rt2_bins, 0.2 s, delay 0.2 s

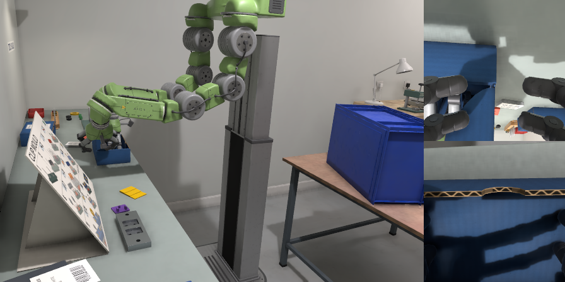R 503 -71 15, 0 0 -100, 0 100 0, 123, tips 19 -69 146, 18 69 146, -18 69 147, -18 -70 146. L 576 66 86, 3 -63 -77, 100 5 0, 46, tips 18 31 130, 18 -31 130, -18 -31 130, -18 31 131. Base. Camera 683 1350 505, -40 -87 -29, -92 40 5

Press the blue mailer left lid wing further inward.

0 128 128 128 128 128 128 11 128 128 128 128 128 128 128 128 128 128 129 128 129 128 128 128 128 128 161 128 128 128 128 128 128 128 128 128 128 128 128 128 128 128
